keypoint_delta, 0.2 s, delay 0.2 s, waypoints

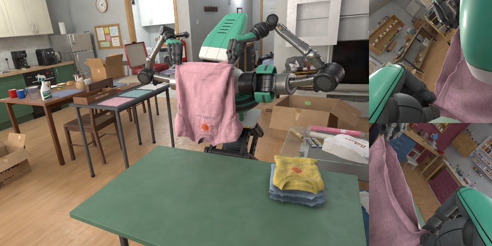R -37 162 1313, 5 93 -37, 32 -37 -87, 0, tips 14 36 125, 17 50 125, 5 48 126, -13 47 122, -28 49 109. L 196 160 1185, -37 92 -12, 93 37 -5, 0, tips 14 -41 125, 19 -54 127, 4 -47 126, -13 -47 121, -27 -49 109. Base. Camera 628, -3 34 94, 100 9 0

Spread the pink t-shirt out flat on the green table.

R495512491498500502501497494t504525490i502486494m500494496r500500500l500500500 L496512490502500499494497500t504474489i500516494m501507496r500500500l500500500 B500500500
